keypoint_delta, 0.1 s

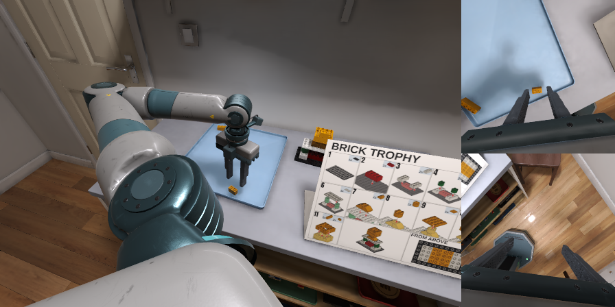R 465 347 -196, 0 100 0, 38 0 -93, 128. L 19 523 468, 1 100 0, 77 0 -64, 46. Base. Head 68 41. Camera 594, 0 66 75, 100 0 0

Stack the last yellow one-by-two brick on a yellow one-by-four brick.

R500501500 L491519495496500498498499501 B500500500
